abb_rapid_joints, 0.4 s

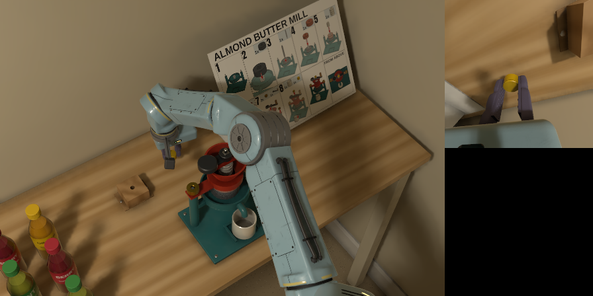R joints 19 62 32 68 -53 70 7, 709 -45 854, 0 -1 -100, 19 98 -1, 22. Torso joints 508. Base. Camera -136 358 2062, 51 -35 -79, -55 -83 1
MoveAbsJ [19.1,61.7,32.0,67.6,-52.5,69.8,7.5], vmax, fine, tool0;
g_MoveTo 22.3;
Set_torso [508.4];
Set_base [0.0,0.0,0.0];

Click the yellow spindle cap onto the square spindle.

MoveAbsJ [23.4,49.3,35.4,73.7,-51.2,77.6,4.5], vmax, fine, tool0;
g_MoveTo 0.1;
Set_base [0.0,-0.1,0.0];
